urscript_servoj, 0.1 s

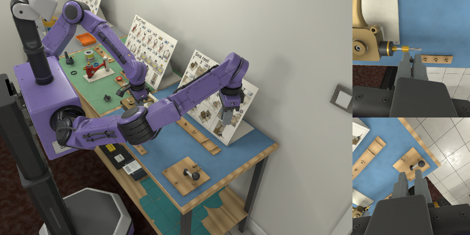R joints 139 51 49 62 -18 -130 75, 541 -466 331, 0 0 -100, -42 -91 0, 15. L joints 142 -4 50 102 -16 -62 81, 392 -52 138, 0 0 -100, -3 -100 0, 8. Torso joints 715. Base. Camera -10 -1050 1043, 38 64 -67, 86 -51 0
servoj([2.4175, 0.8892, 0.8627, 1.0771, -0.3135, -2.2708, 1.3120]) # right
rq_move(213) # right
servoj([2.4706, -0.0754, 0.8778, 1.7820, -0.2839, -1.0878, 1.4124]) # left
rq_move(234) # left
set_torso([0.715])
set_base([0.000, 0.000, 0.0000])

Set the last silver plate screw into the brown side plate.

servoj([2.4168, 0.8898, 0.8631, 1.0776, -0.3150, -2.2694, 1.3112]) # right
servoj([2.5796, -0.0950, 0.7650, 1.8106, -0.1357, -1.0468, 1.7548]) # left
rq_move(255) # left
set_base([0.000, 0.000, -0.0001])
